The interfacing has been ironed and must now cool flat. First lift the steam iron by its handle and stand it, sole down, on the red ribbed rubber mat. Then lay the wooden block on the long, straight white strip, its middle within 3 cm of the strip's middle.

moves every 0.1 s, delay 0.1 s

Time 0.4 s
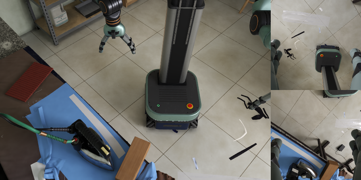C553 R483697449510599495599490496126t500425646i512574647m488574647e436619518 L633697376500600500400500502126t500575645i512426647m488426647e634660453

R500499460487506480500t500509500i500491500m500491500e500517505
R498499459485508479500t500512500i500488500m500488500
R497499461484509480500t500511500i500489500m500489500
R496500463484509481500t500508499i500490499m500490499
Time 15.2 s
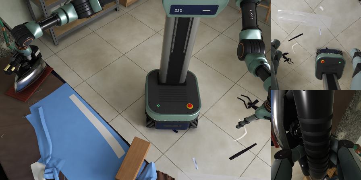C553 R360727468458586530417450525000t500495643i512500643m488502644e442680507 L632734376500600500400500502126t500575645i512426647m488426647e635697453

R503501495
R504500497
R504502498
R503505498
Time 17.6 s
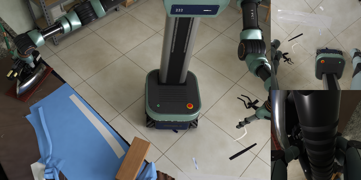C553 R360732465458586530417451526024t500478645i512520646m488519646e444682501 L632734376500600500400500502126t500575645i512426647m488426647e634697453

R504485500t500492500i500508500m500515500
R506488499t500495500i500506500m500507500
R507489498t500491500i500510500m500508500
R508487497t500495500i500506500m500502500
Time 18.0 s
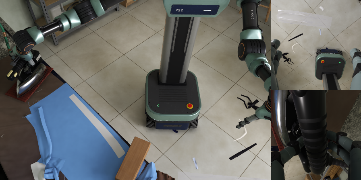C553 R362727464458586530417451526042t500471646i512528647m488531647e443681502 L632734376500600500400500502126t500575645i512426647m488426647e634697453

R509483496t500491500i500509500m500506500
R510479496t500495500i500505500m500504500
R511475495t500494500i500505500m500505500
R512473494t500495500i500505500m500505500
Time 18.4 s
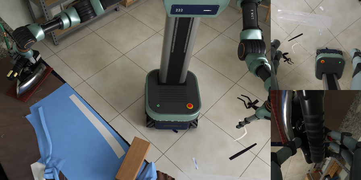C553 R365719461458586530417451526056t500463646i512536647m488536647e443680503 L632734376500600500400500502126t500575645i512426647m488426647e634697453

R510473495
R508474497
R507474498
R506478499
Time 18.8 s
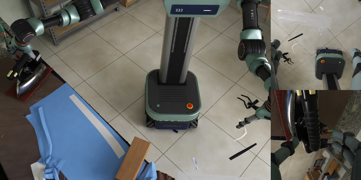C553 R369708459458586530417451526063t500459646i512539647m488539647e442677501 L632734376500600500400500502126t500575645i512426647m488426647e634697453

hold
R502496501
hold
hold
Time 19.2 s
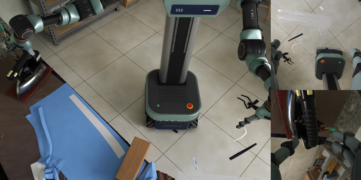C553 R369706458459586530417451526063t500459646i512540647m488539647e443676500 L632734376500600500400500502126t500575645i512426647m488426647e634697453

hold
hold
R503499501
hold
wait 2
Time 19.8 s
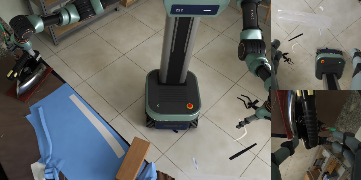C553 R369706458458586530417451526063t500459646i512540647m488539647e443677500 L632734376500600500400500502126t500575645i512426647m488426647e634697453

hold
R503500499
R506503493499500501500
R510506485497500501500
R513508479496500501500
R518511471495500502500
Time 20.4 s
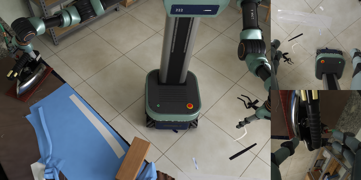C553 R372708453458586528417451528063t500459646i512540647m488539647e445679497 L632734376500600500400500502126t500575645i512426647m488426647e634697453

R523513465494500502500
R529513458492500502500
R534512453491501503500
R539511449489501503500
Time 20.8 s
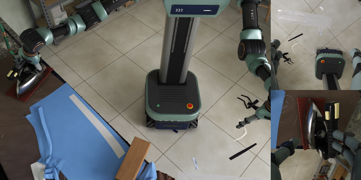C553 R382714436455587519419451533063t500459646i512540647m488539647e451686488 L632734376500600500400500502126t500575645i512426647m488426647e634697453

R544509445488501502500
R551506441487501502500
R557501439486501501500
R562498441485499500500
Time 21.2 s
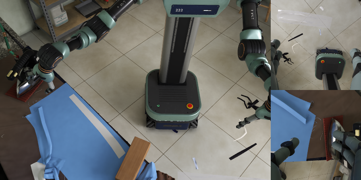C553 R403718411453588504421456543063t500459646i512540647m488539647e464692476 L632734376500600500400500502126t500575645i512426647m488426647e634697453

R568498444486497499500
R573497448488495498500
R575493452488495497500
R579490454488495496500
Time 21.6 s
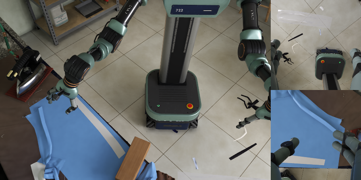C553 R432718387455588485418466546063t500459646i512540647m488539647e480697465 L632734376500600500400500502126t500575645i512426647m488426647e634697453

R578486459488495496500
R576483466489495495500
R573480471489495495500
R568479477489496495500
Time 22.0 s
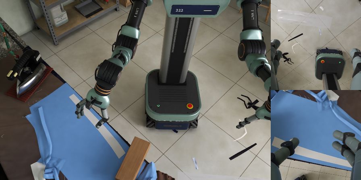C553 R466712369463587467413480545063t500459646i512540647m488539647e499698458 L633734376500600500400500502126t500575645i512426647m488426647e634697453

R562479482490497495500
R555479486492497495500
R549480489493497496500
R542482492493498496500
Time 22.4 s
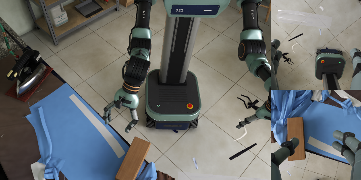C553 R492703361471584454410492543063t500459646i512540647m488539647e514696455 L633734376500600500400500502126t500575645i512426647m488426647e634697453

R533485495494498497500
R525488497496498497500
R517491499
R508495500499500499500
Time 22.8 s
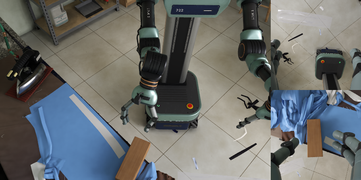C553 R506697358476581447409499541063t500459646i512540647m488539647e521695454 L633734376500600500400500502126t500575645i512426647m488426647e634697453

hold
hold
hold
hold
hold
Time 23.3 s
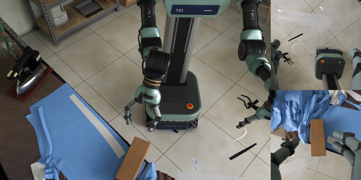C553 R507697358476581447409500541063t500459646i512540647m488539647e521695454 L633734376500600500400500502126t500575645i512426647m488426647e634697453

R499499502
R498499502
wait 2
R500499501
R500500501t500498500i500503500m500503500
R500509501t500489500i500511500m500511500
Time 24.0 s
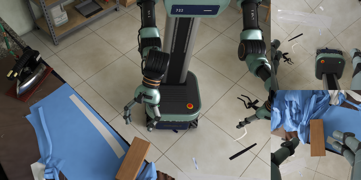C553 R507697358476581447409500541063t500459646i512540647m488540647e521695454 L633734376500600500400500502126t500575645i512426647m488426647e634697453

R500522501t500484500i500516500m500516500
R500534501
R500541501
R500546501
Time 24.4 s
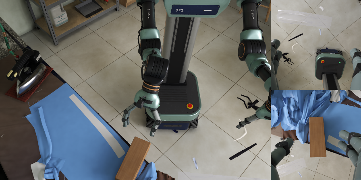C553 R507708358476581447409500541092t500444646i512554647m488554647e521702458 L633734376500600500400500502126t500575645i512426647m488426647e634697453

R500547501
R500547501
R500547502
R500538502
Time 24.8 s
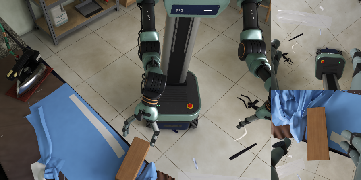C553 R507729358476581447409500541095t500443646i512556647m488556647e521710464 L633734376500600500400500502126t500575645i512426647m488426647e634697453

R500530501
R500518501
hold
hold
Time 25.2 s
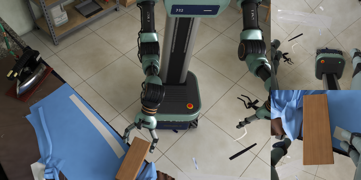C553 R507740358476581447409500541095t500443646i512556647m488556647e520712467 L633734376500600500400500502126t500575645i512426647m488426647e634697453

R500499501
Rt500502500i500498500m500498500
R498506496
R495514490
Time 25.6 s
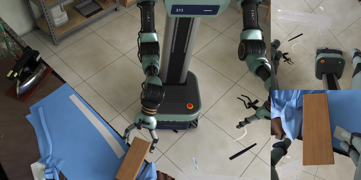C553 R507741358476581447409500541094t500444646i512555647m488555647e520712466 L633734376500600500400500502126t500575645i512426647m488426647e634697453

R492521485
R491526482t500501500i500497500m500498500
R492524484t500504500i500495500m500495500
R494519487i500495500
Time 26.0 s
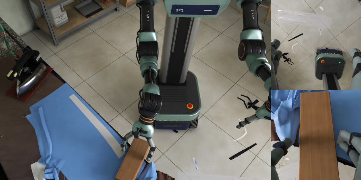C553 R503751350476581447409500541090t500445646i512553647m488553647e518705461 L633734376500600500400500502126t500575645i512426647m488426647e634697453

R496511493t500504500i500496500m500496500
R499502499
Rt500502500
Rt500502500i500496500m500496500
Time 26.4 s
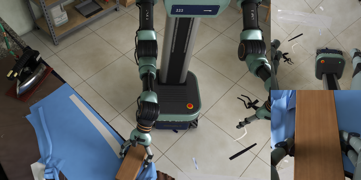C553 R502755347476581447409500541082t500449646i512548647m488549647e517702458 L633734376500600500400500502126t500575645i512426647m488426647e634697453

Rt500499500i500498500m500498500
Rt500504500i500495500m500495500
Ri500499500m500499500
Rt500505500m500501500
Ri500501500m500501500
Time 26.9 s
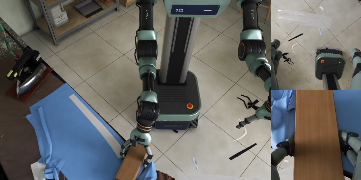C553 R502755347476581447409500541076t500453646i512546646m488546647e517702459 L633734376500600500400500502126t500575645i512426647m488426647e634697453

Rt500503500
hold
Rt500504500
Rt500503500i500497500m500497500
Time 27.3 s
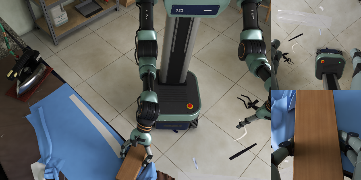C553 R502755347476581447409500541074t500456646i512547646m488547647e517702459 L633734376500600500400500502126t500575645i512426647m488426647e634697453

Rt500515498i500487499m500488499
Rt500526495i500478498m500479498
Rt500531492i500475497m500475497
hold
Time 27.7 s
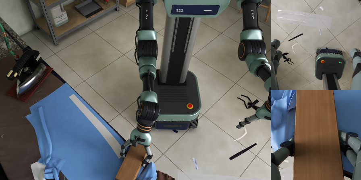C553 R502755347476581447409500541068t500459645i512544646m488544646e517702458 L633734376500600500400500502126t500575645i512426647m488426647e634697453

Rt500533491i500473496m500474496
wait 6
R501490502
R501482502
R500475501
